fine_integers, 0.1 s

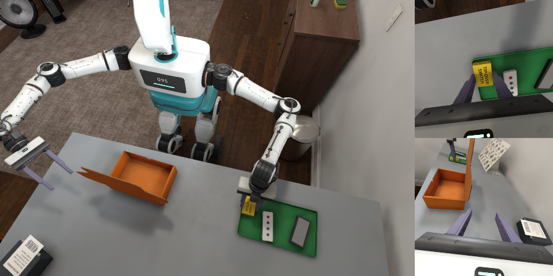R 644 -237 158, 30 78 -55, 95 -25 17, 70. L 507 483 30, 21 1 -98, -2 100 0, 49. Base. Camera 731 398 934, -46 -17 -87, -29 96 -3
64424,-23657,15754,-18499,-15688,-11452,7036,50670,48261,3003,-289,29324,64,4885,0,0,0

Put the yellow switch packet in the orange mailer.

64408,-23643,15730,-18498,-15686,-11455,7036,50659,48362,4703,-295,29322,45,4655,1,-9,-5
